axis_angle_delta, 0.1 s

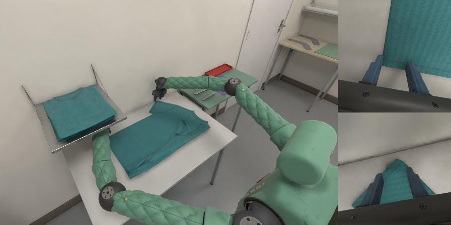R 1098 -158 45, 34 -2 -94, -7 -100 0, 44. L 1012 347 32, 0 0 -100, -100 7 0, 44. Base. Camera 126 569 990, 56 -49 -67, -66 -75 0

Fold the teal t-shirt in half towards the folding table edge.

right position: 0.0 0.1 -0.4
left position: -0.1 0.0 -0.3
base: 0.0 0.0 0.0
